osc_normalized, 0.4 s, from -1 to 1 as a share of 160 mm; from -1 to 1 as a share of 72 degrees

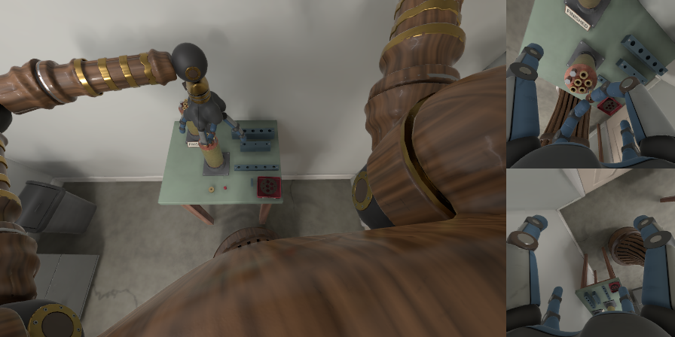R 108 -751 427, 0 0 -100, 0 100 0, 195, tips 0 -110 179, 109 0 179, 0 109 179, -109 0 179. L 535 -41 245, 0 0 -100, 86 -51 -1, 12, tips 0 15 162, 116 0 177, 0 -16 163, -116 0 177. Base. Camera 94 -26 828, 39 -16 -91, -37 -93 0

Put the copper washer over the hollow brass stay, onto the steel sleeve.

[0.000, 0.000, 0.000, 0.000, 0.000, 0.000, -1.00, 0.000, 0.000, 0.000, 0.000, 0.000, 0.000, 0.000, 0.000, 0.000, 0.000, 0.000, 0.000, 0.001, 0.000, -0.110, 0.000, 0.000, 0.000, 1.00, 0.000, 0.000, 0.000, 0.000, 0.000, 0.000, 0.000, 0.000, 0.000, 0.000, 0.000, 0.000, 0.000, 0.000, 0.000]
